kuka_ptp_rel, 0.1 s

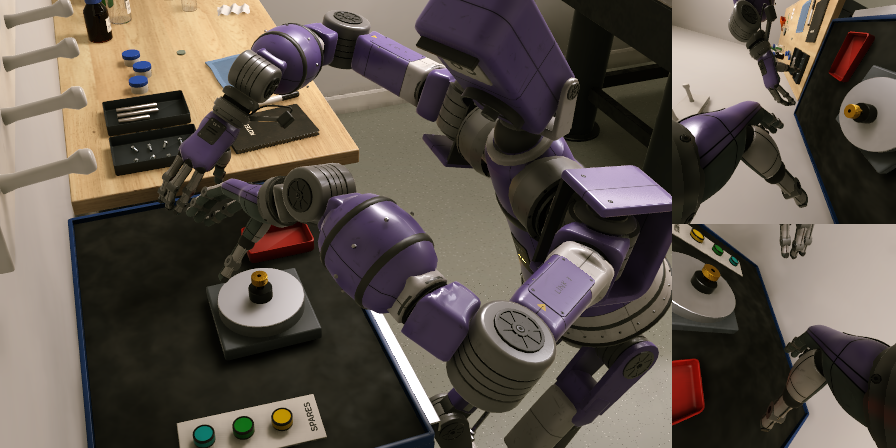R joints 132 68 -93 113 78 -57 5, 550 -243 127, 28 -18 -94, 75 65 10, 96, tips 15 -12 123, 21 106 124, 4 106 125, -13 107 122. L joints 125 41 -77 108 82 -50 -27, 561 7 205, 66 -8 -75, -1 99 -11, 96, tips 15 12 123, 21 -106 124, 4 -106 125, -13 -107 122. Torso joints 421. Base. Camera 665 862 888, -25 -75 -61, -95 32 -1

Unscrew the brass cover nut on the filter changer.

R: PTP_REL {A1 0.34, A2 0.02, A3 0.19, A4 0.02, A5 0.23, A6 -0.28, A7 -0.08}
L: PTP_REL {A1 1.52, A2 -1.51, A3 -1.17, A4 -1.97, A5 4.11, A6 -2.37, A7 2.72}
SET_torso({t1 -1.9})
